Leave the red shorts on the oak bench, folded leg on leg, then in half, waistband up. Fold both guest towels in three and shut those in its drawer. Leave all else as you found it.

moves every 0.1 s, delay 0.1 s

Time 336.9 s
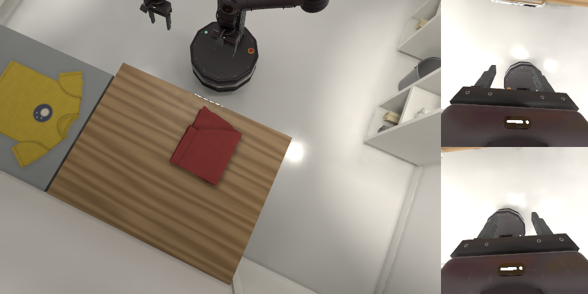C579 R429770448493598484409500542073e380673500 L503770413492598484409500542079e576677410

hold
hold
hold
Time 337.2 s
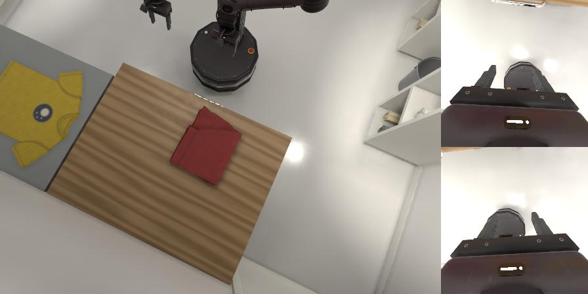C579 R429770448493598484409500542073e380673500 L503770413492598484409500542079e576677410

hold
hold
hold
L501500501
done
